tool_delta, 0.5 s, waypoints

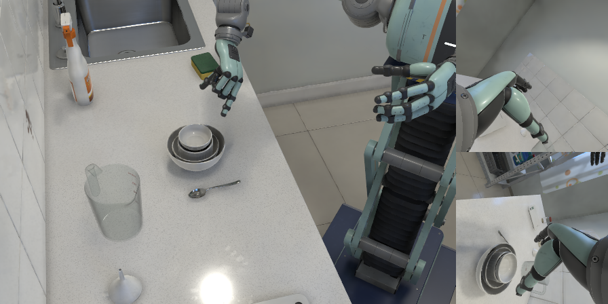R -38 827 1030, -54 80 -28, 45 -1 -89, 72, tips 15 -12 123, 15 105 124, 6 44 74, -10 40 66. L 261 581 757, -98 17 14, 17 14 98, 96, tips 15 12 123, 21 -106 124, 4 -106 125, -13 -107 122. Camera 1018, 0 70 72, 100 1 0

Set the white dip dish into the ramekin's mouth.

R524501461500500500501t500500500i500500500m500500500r500500500 L500500500
